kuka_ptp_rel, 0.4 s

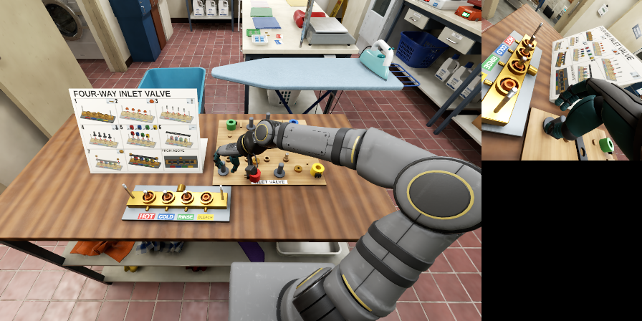R joints 59 31 86 117 -2 29 -45, 425 208 974, 3 9 -100, 43 90 10, 32, tips 13 17 105, 20 61 105, 6 62 106. Torso joints 512. Base. Camera 17 159 1480, 65 1 -76, 1 -100 0

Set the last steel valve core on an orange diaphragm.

PTP_REL {A1 5.84, A2 0.28, A3 -7.86, A4 -3.37, A5 -0.56, A6 -2.59, A7 1.68}
GRIP(31.9)
